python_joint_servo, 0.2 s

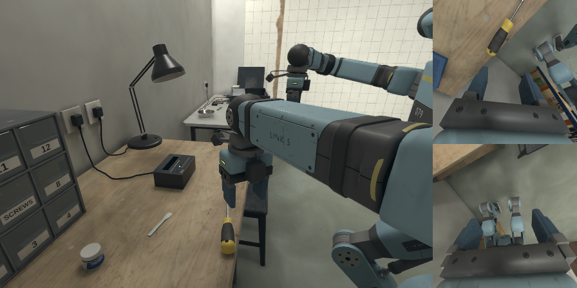R joints 99 34 -84 112 -79 97 -100, 498 -114 230, 0 0 -100, 0 -100 0, 94. L joints 109 65 -109 112 97 -85 2, 532 386 147, 0 0 -100, -69 -72 0, 60. Torso joints 257. Camera 420 777 433, 38 -84 -39, -92 -40 -2
right.servo_j([1.723, 0.585, -1.468, 1.954, -1.382, 1.696, -1.754])
right.gripper.move(0.094)
left.servo_j([1.906, 1.128, -1.911, 1.951, 1.692, -1.489, 0.028])
left.gripper.move(0.060)
torso.move(0.257)

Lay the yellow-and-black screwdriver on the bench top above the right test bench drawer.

left.servo_j([1.847, 1.109, -1.916, 1.906, 1.658, -1.443, -0.153])
